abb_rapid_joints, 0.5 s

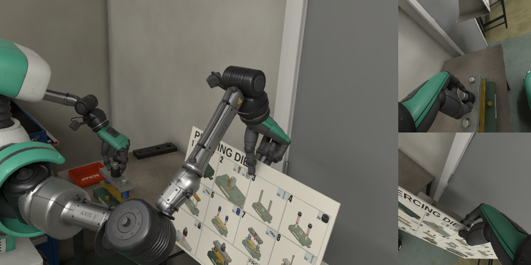R joints 111 76 -63 90 87 -105 12, 444 -439 403, -18 -1 -98, 98 2 -18, 0, tips 16 39 124, 25 50 126, 7 51 124, -10 43 56, -22 42 51. L joints 98 75 -98 127 88 -49 -3, 416 163 130, 0 2 -100, -58 82 2, 15, tips 16 -26 124, 15 -67 126, 7 -44 63, -10 -42 57, -22 -41 51. Torso joints 259. Base. Camera -213 -1112 907, 55 73 -42, 81 -58 4
T_ROB_R: MoveAbsJ [111.3,75.6,-63.5,90.0,87.2,-105.4,12.1], vmax, fine, tool0;
T_ROB_R: g_MoveTo 0.0;
T_ROB_R: Set_thumb [16.2,39.0,124.0];
T_ROB_R: Set_index [24.8,50.1,125.6];
T_ROB_R: Set_middle [7.3,51.4,124.4];
T_ROB_R: Set_ring [-10.2,42.8,56.1];
T_ROB_R: Set_little [-21.9,41.8,50.7];
T_ROB_L: MoveAbsJ [98.5,74.9,-98.2,127.2,88.1,-48.6,-2.9], vmax, fine, tool0;
T_ROB_L: g_MoveTo 14.6;
T_ROB_L: Set_thumb [15.7,-26.2,124.1];
T_ROB_L: Set_index [14.6,-67.1,125.8];
T_ROB_L: Set_middle [6.9,-44.5,62.8];
T_ROB_L: Set_ring [-9.8,-41.8,56.6];
T_ROB_L: Set_little [-21.8,-41.5,51.2];
Set_torso [259.3];
Set_base [0.0,0.0,0.0];

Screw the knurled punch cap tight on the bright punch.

T_ROB_R: MoveAbsJ [111.7,75.4,-63.3,89.8,87.2,-105.9,12.1], vmax, fine, tool0;
T_ROB_R: Set_thumb [24.8,75.1,104.0];
T_ROB_R: Set_index [16.9,29.1,114.6];
T_ROB_R: Set_middle [4.5,37.3,115.8];
T_ROB_R: Set_ring [-10.6,42.3,55.9];
T_ROB_R: Set_little [-21.3,41.0,51.4];
T_ROB_L: MoveAbsJ [95.6,60.2,-94.1,104.0,123.9,-73.6,-74.3], vmax, fine, tool0;
T_ROB_L: g_MoveTo 0.0;
T_ROB_L: Set_thumb [17.2,-41.5,119.4];
T_ROB_L: Set_index [18.1,-48.1,119.5];
T_ROB_L: Set_middle [6.9,-44.5,62.7];
T_ROB_L: Set_ring [-10.6,-42.5,55.9];
T_ROB_L: Set_little [-21.1,-40.6,51.7];
Set_base [0.1,0.1,0.0];
